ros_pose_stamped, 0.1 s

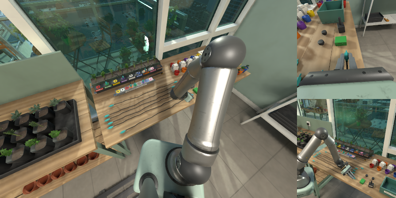R 525 -73 34, 52 -63 -58, -77 -64 0, 13. Base. Head 11 56. Camera 3 164 667, 55 11 -83, 20 -98 0
pose: {position: {x: 0.5252, y: -0.0728, z: 0.0341}, orientation: {x: 0.804, y: -0.378, z: 0.414, w: 0.196}}
gripper: {position: 0.0132}
base: {forward: 0.0000, left: 0.0000, turn_left: 0.000}
head: {pan: 0.200, tilt: 0.977}

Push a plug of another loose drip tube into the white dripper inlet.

pose: {position: {x: 0.5280, y: -0.0712, z: 0.0831}, orientation: {x: 0.802, y: -0.424, z: 0.373, w: 0.195}}
gripper: {position: 0.0000}
base: {forward: 0.0000, left: 0.0001, turn_left: 0.000}
head: {pan: 0.203, tilt: 0.976}
